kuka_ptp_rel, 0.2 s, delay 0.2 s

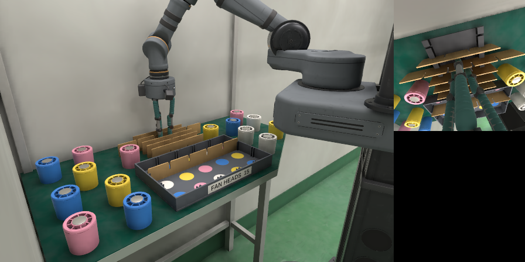R joints 31 -53 49 99 -10 38 3, 556 67 45, -1 0 -100, 15 -99 0, 28. Torso joints 780. Base. Camera 10 747 389, 48 -80 -36, -86 -51 -1

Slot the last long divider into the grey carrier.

GRIP(0.1)
